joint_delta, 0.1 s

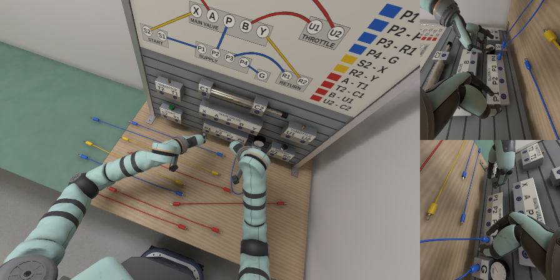R joints 59 12 -6 94 56 -112 5, 636 -112 128, 33 -26 -91, 63 78 0, 13, tips 13 21 104, 13 58 105, 6 36 62. L joints 57 33 -35 101 39 -65 9, 647 59 126, 69 11 -71, -45 84 -30, 13, tips 13 -22 104, 13 -57 105, 6 -36 62. Torso joints 183. Base. Camera 256 -41 809, 50 7 -86, 31 -94 11

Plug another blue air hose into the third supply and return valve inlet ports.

R524505435470448515591499t500500500i500500500m500500500 L465536539517496476536499t500501500i500500501m500500500 B500500500
